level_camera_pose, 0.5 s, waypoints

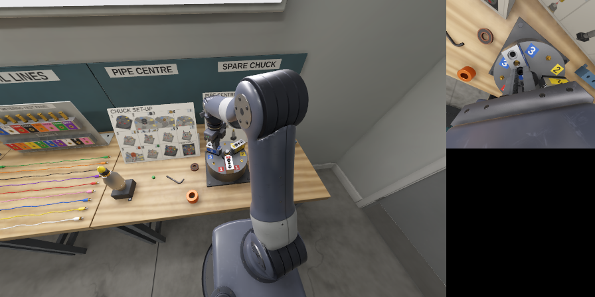R -34 547 479, 0 100 -1, 52 1 85, 14. Base. Head -5 50. Camera 699, 0 77 64, 100 0 0
R492637370500600499552501585014 B500500500 E500500

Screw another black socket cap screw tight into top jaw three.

R492637370500600499600500491000
